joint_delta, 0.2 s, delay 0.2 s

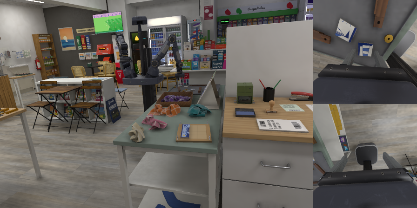R joints -46 36 -18 83 -7 74 34, 446 5 306, 0 0 -100, 0 -100 0, 110. L joints 95 20 -10 129 34 15 -118, -7 473 44, 0 0 -100, 30 -95 0, 57. Torso joints 558. Base. Camera 2539 1057 576, -90 -32 -28, -31 95 -8

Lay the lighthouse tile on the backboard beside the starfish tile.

L553550565492540452457500
